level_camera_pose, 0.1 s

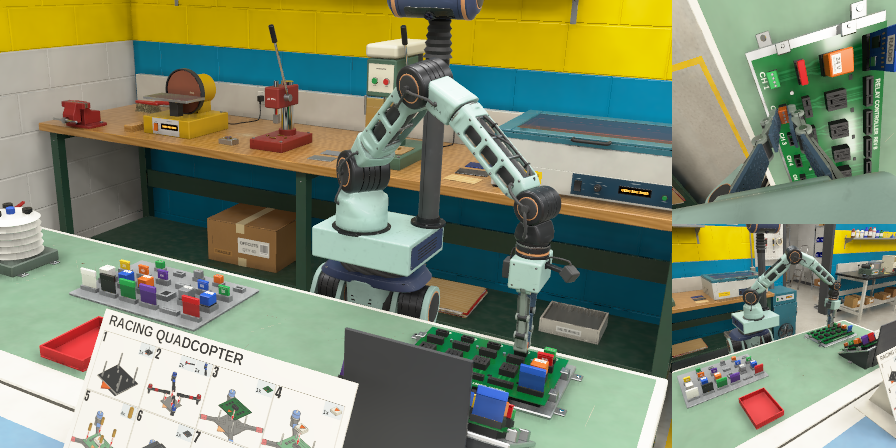R 384 687 1343, 0 100 1, -48 1 -88, 15. Base. Camera 744, 1 32 95, 100 -2 0
R596672586500600501452501412015 B500500500

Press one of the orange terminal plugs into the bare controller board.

R596672586500600501452501412028
